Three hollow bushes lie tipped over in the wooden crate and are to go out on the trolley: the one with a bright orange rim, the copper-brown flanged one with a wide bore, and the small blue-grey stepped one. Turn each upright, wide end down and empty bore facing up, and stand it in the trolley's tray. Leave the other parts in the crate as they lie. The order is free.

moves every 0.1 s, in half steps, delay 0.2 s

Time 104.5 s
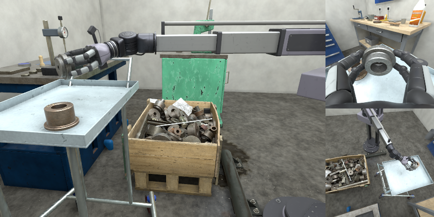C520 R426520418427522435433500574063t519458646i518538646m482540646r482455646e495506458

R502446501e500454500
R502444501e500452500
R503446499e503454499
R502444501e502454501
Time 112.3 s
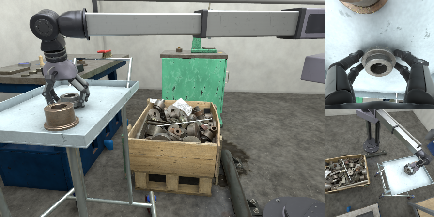C520 R423551419499597523400501492070t519455646i518541647m482544647r482452646e448492410

Rm500505500r500496500
Rr500503500
hold
hold
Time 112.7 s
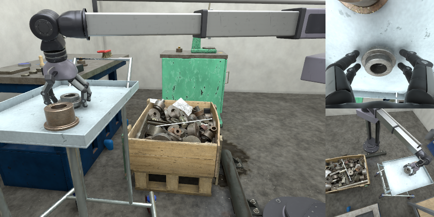C520 R423551419499597523400501492092t519446646i518554647m482554647r482443647e448492410

Rr500501500
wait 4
R498500499
hold
hold
hold
R500498500
R500490500e498490499
R500476500e498476499
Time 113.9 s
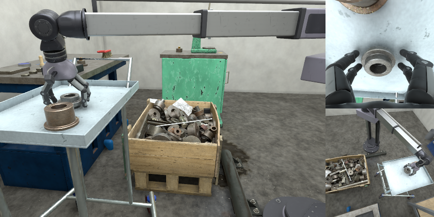C520 R423551419499597523400501492092t519446646i518554647m482554647r482446647e448491410

R500460500e499462497
R500448500e497454496
R500440500e499452493
R500440500e499452493
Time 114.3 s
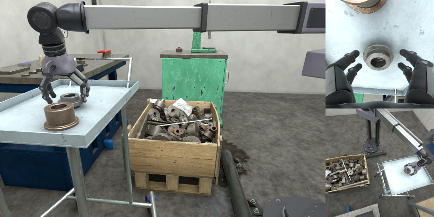C520 R423544419499597524400501492092t519446646i518554647m482554647r482446647e448485409

R500440500e498454495
R500440500498500499500e499454497
R500442500e498454499
R500442500e498454499
